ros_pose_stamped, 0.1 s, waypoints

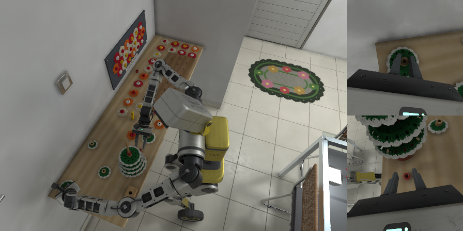R 336 -37 58, 12 70 -70, 99 -17 0, 37. L 698 235 34, 55 -46 -70, -64 -77 0, 21. Base. Camera 127 577 1288, 2 -57 -82, -100 -7 3
right_pose: {position: {x: 0.3362, y: -0.0370, z: 0.0578}, orientation: {x: -0.706, y: -0.595, z: -0.295, w: 0.248}}
right_gripper: {position: 0.0372}
left_pose: {position: {x: 0.6982, y: 0.2354, z: 0.0343}, orientation: {x: 0.867, y: -0.315, z: 0.362, w: 0.132}}
left_gripper: {position: 0.0213}
base: {forward: 0.0000, left: 0.0000, turn_left: 0.000}

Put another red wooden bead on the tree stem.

right_pose: {position: {x: 0.3361, y: -0.0367, z: 0.0583}, orientation: {x: -0.706, y: -0.595, z: -0.295, w: 0.248}}
left_pose: {position: {x: 0.6890, y: 0.2318, z: 0.0762}, orientation: {x: 0.868, y: -0.314, z: 0.362, w: 0.131}}
left_gripper: {position: 0.0210}
